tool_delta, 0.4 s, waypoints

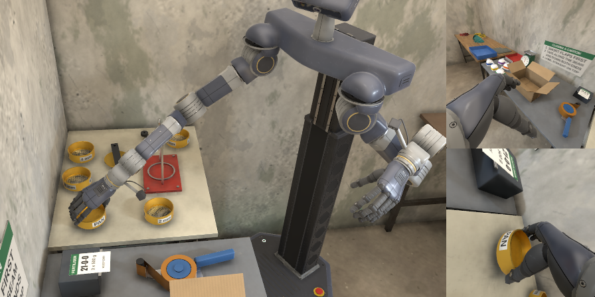R -371 1092 1090, -37 90 22, -64 -8 -77, 96, tips 15 -8 124, 21 107 124, 4 105 125, -13 103 121, -28 102 103. L 385 752 849, -70 71 9, 23 11 97, 96, tips 15 12 123, 21 -106 124, 4 -106 125, -13 -107 122, -28 -104 102. Base. Camera 1132, 4 59 81, 100 -7 0

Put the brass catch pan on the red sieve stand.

R500501499501500499488t499523503i499480505m500493500r500499500l500500500 L499500500t500500500 B500500500
